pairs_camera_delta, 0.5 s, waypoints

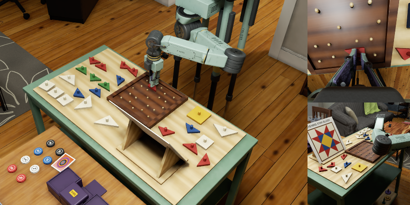R -4 -103 1791, -3 72 69, -63 -55 55, 10. Base. Camera 2038, 3 -72 -69

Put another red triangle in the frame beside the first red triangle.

rotation rx=+0.0 ry=+0.1 rz=-0.2 grip=+16 | base forward=+0 left=+0 turn_left=+0.0
